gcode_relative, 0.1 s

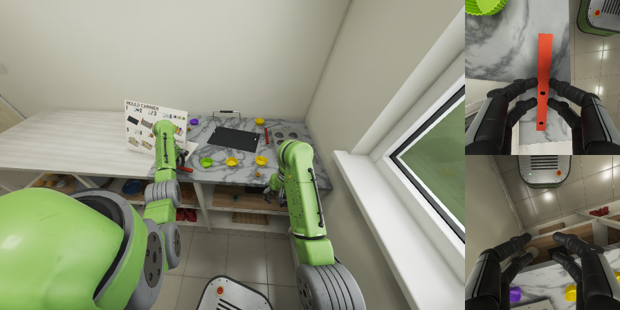R 458 -24 127, 0 0 -100, 0 100 0, 32, tips 18 -24 146, 18 24 147, -18 24 147, -18 -24 147. L 516 509 33, 0 0 -100, -99 -12 0, 15, tips 18 16 146, 18 -14 145, -18 -15 145, -18 15 145. Base. Head 21 46. Camera 110 31 693, 65 25 -72, 36 -93 0

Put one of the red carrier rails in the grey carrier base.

T1 G91 G1 X0.0 Y0.0 Z0.0 A0.0 B0.0 C0.0 S32.6
T2 G91 G1 X2.9 Y-9.8 Z16.0 A0.0 B0.0 C-1.7 S0.1
